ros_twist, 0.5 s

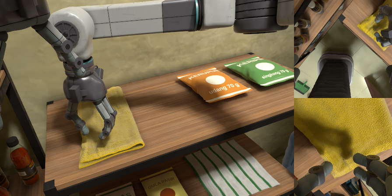R 621 -196 914, -1 4 -100, -94 -33 -1, 30, tips 0 -24 145, 12 23 147, -12 24 147. L 558 -73 1103, 0 0 -100, 0 -100 0, 126, tips 0 75 145, 12 -74 147, -12 -74 147. Camera 270 80 1244, 48 -71 -51, -85 -52 -9

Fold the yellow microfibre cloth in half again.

right_twist: {linear: {x: -0.012, y: -0.016, z: 0.000}, angular: {x: 0.00, y: -0.01, z: -0.65}}
right_gripper: {position: 0.030}
right_thumb: {thumb_x: 0.000, thumb_y: 0.000, thumb_z: 0.000}
right_index: {index_x: 0.000, index_y: 0.000, index_z: 0.000}
right_middle: {middle_x: 0.000, middle_y: 0.000, middle_z: 0.000}
left_twist: {linear: {x: 0.000, y: 0.000, z: 0.000}, angular: {x: 0.00, y: 0.00, z: 0.00}}
left_gripper: {position: 0.126}
left_thumb: {thumb_x: 0.000, thumb_y: 0.000, thumb_z: 0.000}
left_index: {index_x: 0.000, index_y: 0.000, index_z: 0.000}
left_middle: {middle_x: 0.000, middle_y: 0.000, middle_z: 0.000}
